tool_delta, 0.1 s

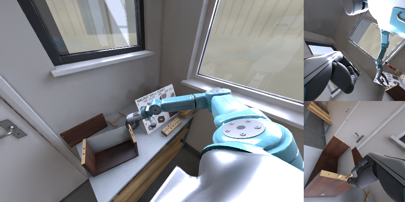R -126 504 403, -24 97 3, -97 -24 3, 6, tips 15 32 124, 15 63 126, 6 43 72. L -339 299 30, 39 51 76, -36 85 -39, 0, tips 21 -44 80, 17 -48 124, 6 -44 74. Base. Head -44 37. Camera 1492, 0 60 80, 100 0 0

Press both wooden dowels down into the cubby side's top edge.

R500504485500500500500t500500500i500500500m500500501 L500500500t500500500i500500500m500500500 B500500500 E501500
